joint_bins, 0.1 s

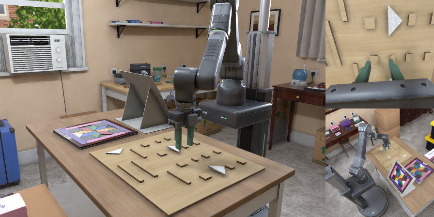R joints -31 55 76 0 50 119, 580 230 78, 0 -1 -100, -100 -3 0, 43. Torso joints 534. Base. Camera 1174 888 428, -59 -77 -25, -80 60 0

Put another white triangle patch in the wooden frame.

120 130 126 128 128 137 100 128 128 128 128
